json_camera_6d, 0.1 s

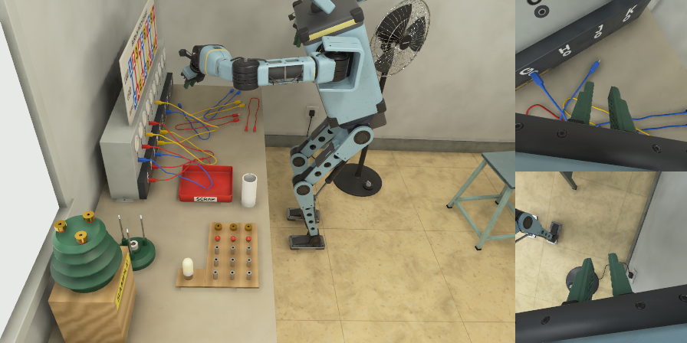R 216 -698 2446, -27 81 52, -49 -58 65, 22. L -301 -382 1967, -40 43 81, 69 -45 57, 22. Base. Camera 1117, 6 -77 -64
{"right": {"position": [0.216, -0.698, 2.446], "rotation": [-0.827, 0.082, -0.556, -0.493, -0.582, 0.647], "gripper": 0.022}, "left": {"position": [-0.301, -0.382, 1.967], "rotation": [-0.610, -0.783, 0.121, 0.686, -0.446, 0.575], "gripper": 0.022}, "base": [0.000, 0.000, 0.000]}

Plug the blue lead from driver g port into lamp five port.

{"right": {"position": [0.215, -0.698, 2.446], "rotation": [-0.827, 0.082, -0.557, -0.493, -0.581, 0.647], "gripper": 0.022}, "left": {"position": [-0.319, -0.376, 1.998], "rotation": [-0.463, -0.858, 0.223, 0.830, -0.330, 0.450], "gripper": 0.022}, "base": [0.000, 0.000, 0.000]}
